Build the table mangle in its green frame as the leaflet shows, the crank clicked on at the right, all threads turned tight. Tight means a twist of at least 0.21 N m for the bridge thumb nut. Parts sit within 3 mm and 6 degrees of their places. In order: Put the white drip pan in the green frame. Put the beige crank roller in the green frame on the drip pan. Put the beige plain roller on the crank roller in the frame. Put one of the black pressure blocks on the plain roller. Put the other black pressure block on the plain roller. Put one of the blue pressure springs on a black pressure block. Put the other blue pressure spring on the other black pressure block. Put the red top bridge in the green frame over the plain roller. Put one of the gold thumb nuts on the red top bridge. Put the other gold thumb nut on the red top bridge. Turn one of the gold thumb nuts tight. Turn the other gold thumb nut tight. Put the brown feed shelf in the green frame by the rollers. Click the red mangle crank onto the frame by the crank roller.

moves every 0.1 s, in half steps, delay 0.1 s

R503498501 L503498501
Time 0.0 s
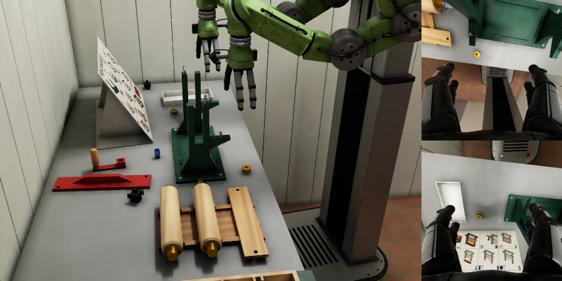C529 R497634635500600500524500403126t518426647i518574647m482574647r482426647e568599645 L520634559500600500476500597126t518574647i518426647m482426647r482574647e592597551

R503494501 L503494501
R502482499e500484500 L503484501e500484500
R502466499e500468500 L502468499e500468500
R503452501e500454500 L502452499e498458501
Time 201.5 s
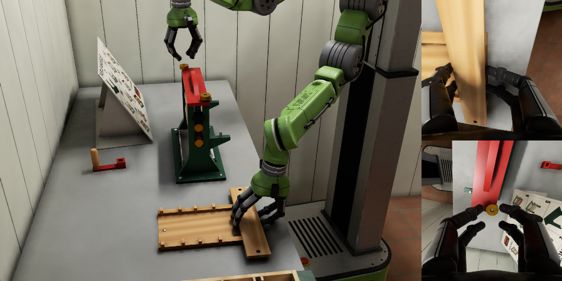C529 R478616601501600501407501464026t518479647i518521647m482521647r482479647e541580636 L531688482487599498598514511051t518495636i518428645m482428645r482495636e587601540

hold
Lt502497504m500508503r500497499
Lt503496505m500513504r500495498
Lt504494504m500517505r500493497
Lt503488497m500520505r500490495
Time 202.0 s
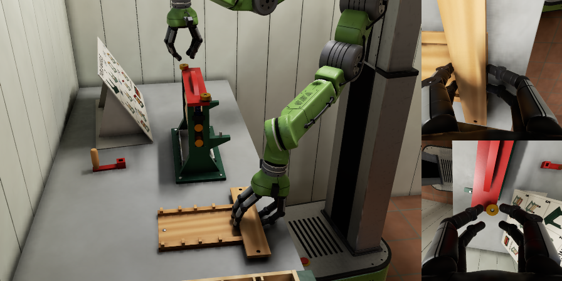C529 R478616601501600500407501464026t518479647i518521647m482521647r482479647e541580636 L532688482487599498598514511050t520497643i518430646m482429646r482497636e587601540

Lt500484488m500522504r500487492
Lt497488488m500522504r500484489
hold
hold
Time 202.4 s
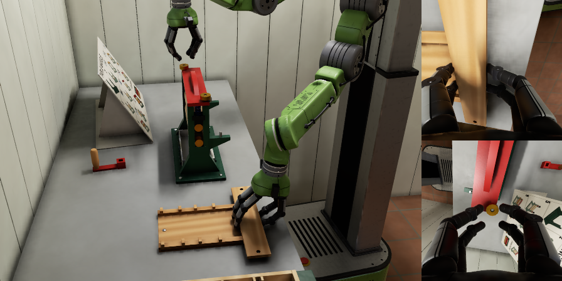C529 R478616601501600500407501464026t518479647i518521647m482521647r482479647e540580636 L532688482486599498598514511048t519494641i518430646m482429646r482496635e587601540

Lt499491492m500506502r500495499
Lt499495494m500506502r500495499
Lm500491497r500506504
Lt500501499m500494498
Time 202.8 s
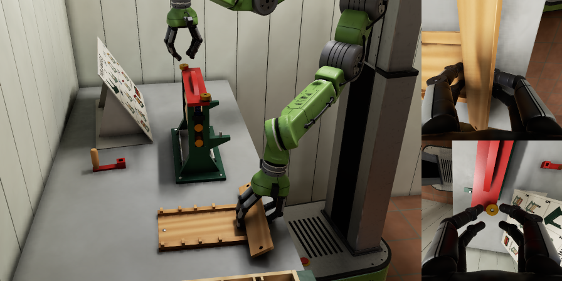C529 R478616601501600500407501464026t518479647i518521647m482521647r482479647e540580636 L531688482486599498598514511027t518486633i518443649m482438648r482489633e587601540

hold
hold
Lm500499500
Li500508501
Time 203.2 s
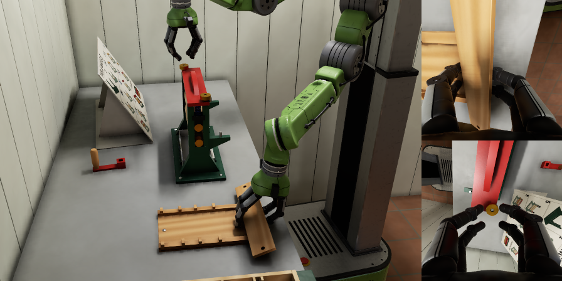C529 R478616601501600500407501464026t518479647i518521647m482521647r482479647e541580636 L531688482486599498598514511027t518487633i518443649m482433647r482493635e587601540

hold
hold
hold
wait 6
Lt500507506i500492500m500495500
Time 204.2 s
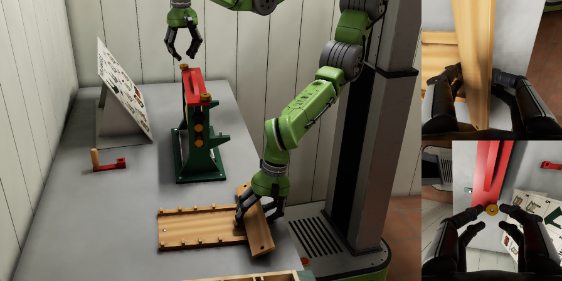C529 R478616601501600500407501464026t518479647i518521647m482521647r482479647e541580636 L531688482486599498598514511027t518487632i518444649m482433647r482493635e587601540

Lt500512509i500491499m500491498
Lt500515510i500489499m500491498
Lt500511506i500488497m500490497
Lt500500499i500489497
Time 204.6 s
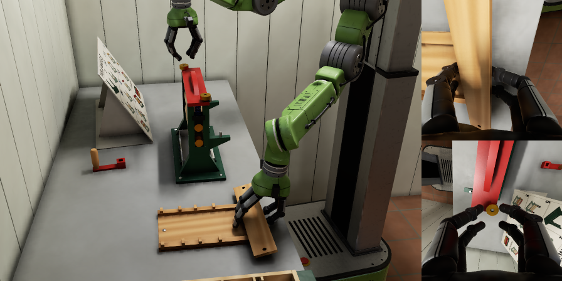C529 R478616601501600500407501464026t518479647i518521647m482521647r482479647e541580636 L532688482486599498598514511047t518498641i518435649m482425645r482493635e587601540

Lt500493495i500491498r500499499
Li500494499m500499499
Li500495499
Li500496498
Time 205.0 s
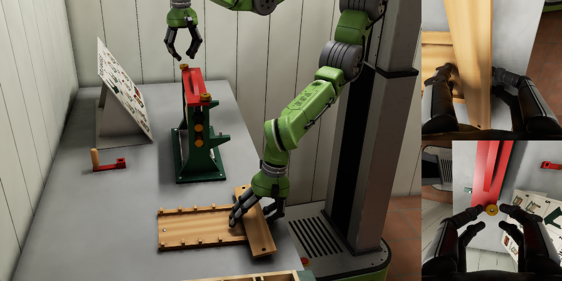C529 R478616601501600501407501464026t518479647i518521647m482521647r482479647e541580636 L532688482487599498598513511056t518495638i518423646m482418643r482493634e587601539

Lt500498499i500497499
hold
hold
hold
L500496500502498499500
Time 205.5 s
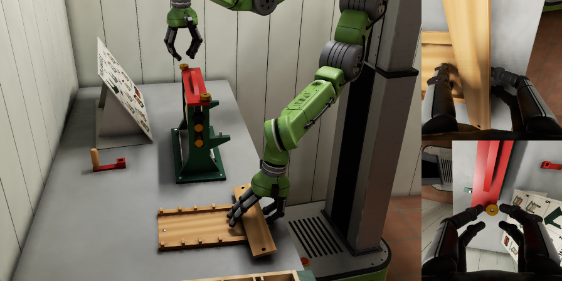C529 R478616601501600501407501464026t518479647i518521647m482521647r482479647e541580636 L532688482487599498598513511058t518492636i518418644m482418643r482493634e587601539

hold
hold
hold
Lt500498499
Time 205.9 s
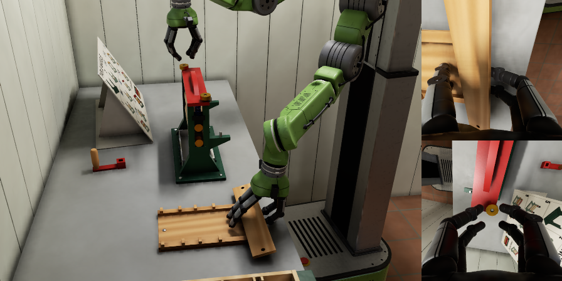C529 R478616601501600501407501464026t518479647i518521647m482521647r482479647e541580636 L531688481487599499598513512058t518492636i518418644m482418643r482493634e586601539

Li500502500m500506503
Lt500497499i500499499m500511504
Lt500498499i500501499m500510503
Li500503500m500508501
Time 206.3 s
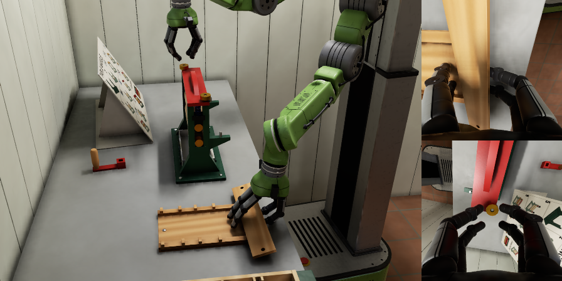C529 R478616601501600501407501464026t518479647i518521647m482521647r482479647e541580636 L531688482487599499598513512055t518490636i518419644m482425646r482493634e586601539

Li500505501m500506500
Li500508502
Li500508502
Li500508502m500500501
Li500505501
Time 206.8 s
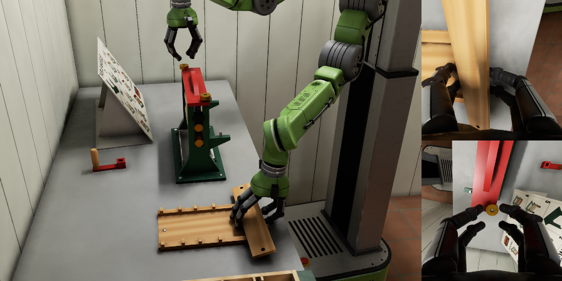C529 R478616601501600501407501464026t518479647i518521647m482521647r482479647e541580636 L531688482487599499598513512045t518489635i518428646m482433646r482493634e586601539

hold
hold
hold
hold
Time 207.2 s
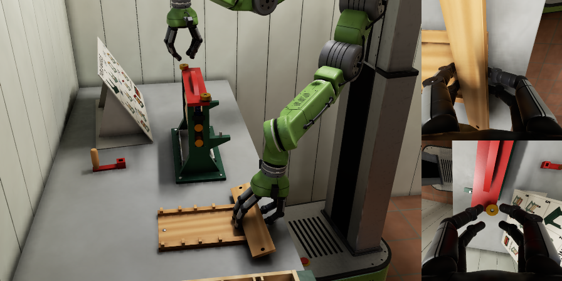C529 R478616601501600501407501464026t518479647i518521647m482521647r482479647e541580636 L531688482487599499598513512041t518489635i518433647m482432647r482493634e586601539

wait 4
Lt500507505i500490498m500490498
Lt500511507i500490497m500489497
Lt500513508i500490497m500490497
Lt500503502i500492497m500493497r500501501
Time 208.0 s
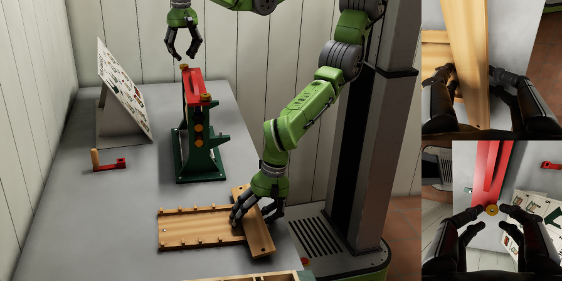C529 R478616601501600501407501464026t518479647i518521647m482521647r482479647e541580636 L531688482487599499598513512060t518499642i518423645m482422645r482493634e586601539

Lt500496498
Lt500491494
hold
Lr500499500
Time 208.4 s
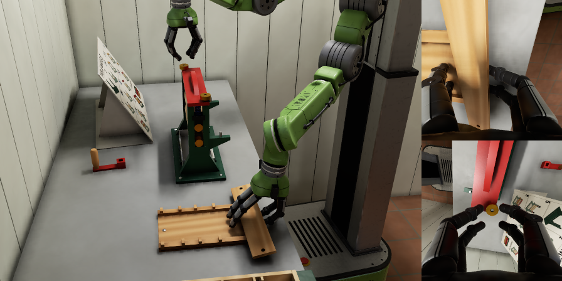C529 R478616601501600501407501464026t518479647i518521647m482521647r482479647e541580636 L531688482487599499598513512059t518493638i518418643m482418643r482494635e586601539

Lr500499499
hold
hold
L502498503498500501500
hold
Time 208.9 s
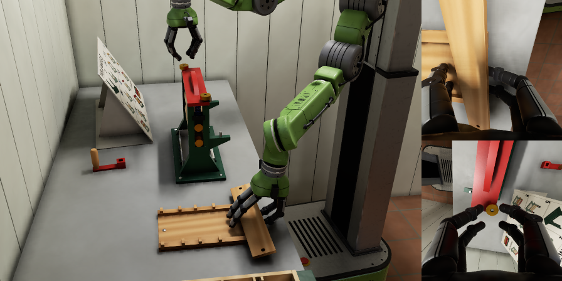C529 R478616601501600501407501464026t518479647i518521647m482521647r482479647e541580636 L531688482487599499598513512058t518492637i518418643m482418643r482493634e586601539

L502498503
L502498503
hold
hold
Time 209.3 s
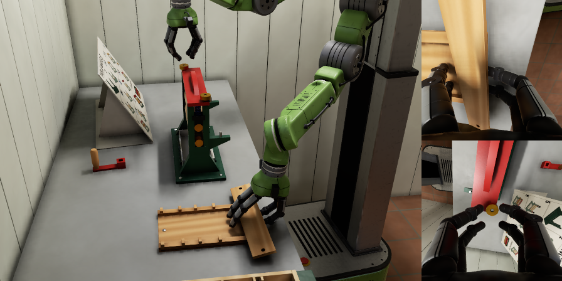C529 R478616601501600501407501464026t518479647i518521647m482521647r482479647e541580636 L532688482487599498598513512058t518491637i518418643m482418643r482493634e587601539

Li500506503m500506503
Li500509503m500510503r500501500
Li500509503
Li500507501m500508501
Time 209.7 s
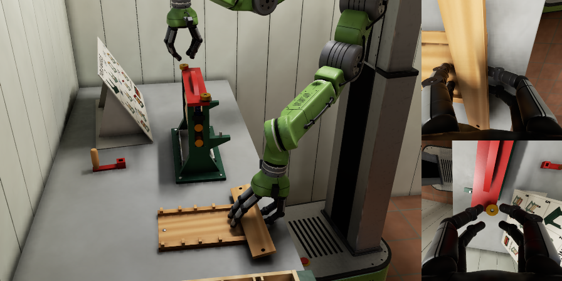C529 R478616601501600501407501464026t518479647i518521647m482521647r482479647e541580636 L532688482487599498598513512053t518491637i518422645m482423645r482493634e587601539

Li500507501m500506501
Lr500499500
hold
Li500502500
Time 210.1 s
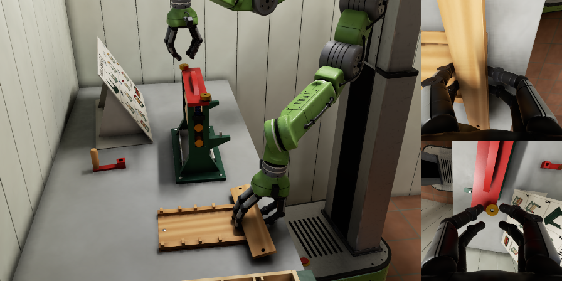C529 R478616601501600501407501464026t518479647i518521647m482521647r482479647e541580636 L532688482487599498598513512044t518492637i518431646m482432646r482494635e587601539

Lt500498499i500503500
hold
hold
Li500501501
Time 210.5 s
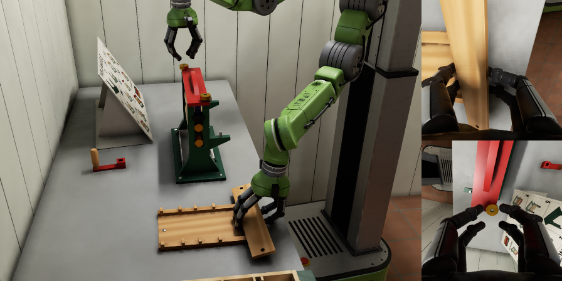C529 R478616601501600501407501464026t518479647i518521647m482521647r482479647e541580636 L532688482487599498598513512041t518491637i518434646m482433647r482493635e587601539

Li500500501
hold
hold
Li500499500
Lt500505504i500494500m500496500
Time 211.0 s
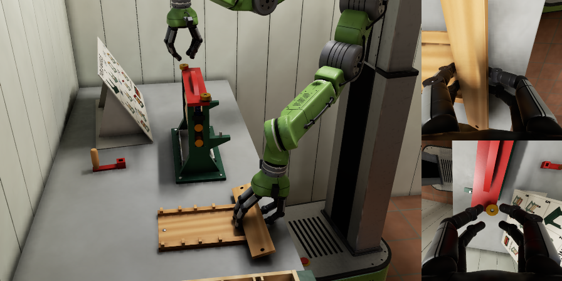C529 R478616601501600501407501464026t518479647i518521647m482521647r482479647e541580636 L532688482487599498598513512041t518490636i518433647m482433647r482493635e587601539

Lt500509506i500490497m500491498
Lt500512507i500489497m500491498
Lt500505503i500490496m500490497
Lt500498499m500492498
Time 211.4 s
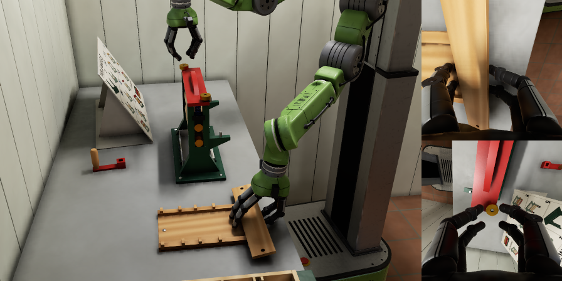C529 R478616601501600501407501464026t518479647i518521647m482521647r482479647e541580636 L532688482487599498598513512061t518499642i518422645m482424645r482493635e587601539

Lt500493496m500495498r500500499
Lt500492495
Lr500499499
Lt500497498
